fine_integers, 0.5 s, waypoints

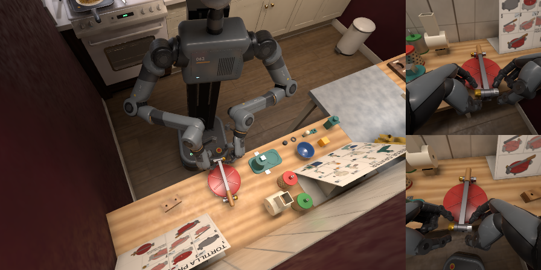R 457 -47 67, -29 53 -80, 89 -17 -43, 18, tips 16 23 123, 26 70 125, 6 44 74, -13 40 66. L 450 21 65, 3 -55 -84, -93 -33 18, 18, tips 16 -23 124, 26 -70 125, 6 -43 74, -13 -40 66. Base. Camera 805 -192 1070, -44 11 -89, 16 99 4
45709,-4694,6742,-20117,-14841,-1111,1792,1620,2260,12305,2566,7048,12476,560,4356,7426,-1312,4029,6617,44974,2069,6550,21906,-14654,4710,1752,1640,-2260,12353,2559,-6989,12520,560,-4335,7421,-1311,-4017,6630,0,0,0

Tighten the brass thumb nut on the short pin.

42816,-7141,14439,-20115,-14848,-1110,1828,1631,2247,12308,2558,7066,12473,560,4356,7481,-1334,4039,6579,44840,2936,11587,21906,-14655,4707,1771,1650,-2247,12355,2556,-7053,12525,560,-4340,7358,-1333,-4028,6590,-1,0,-1
